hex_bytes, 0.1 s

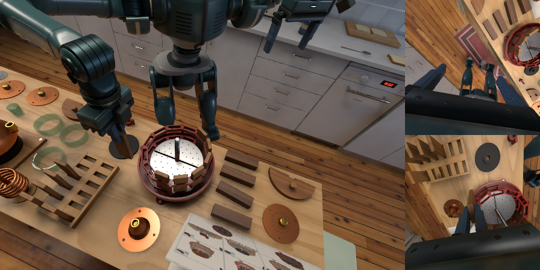R -168 400 282, -1 100 -1, 36 1 93, 11. L 262 247 516, 0 100 0, -94 0 -33, 110. Base. Camera 653, 9 80 60, 99 -11 0

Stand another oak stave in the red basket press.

7668FF7DF800800800FFF800800800800800800000800800800
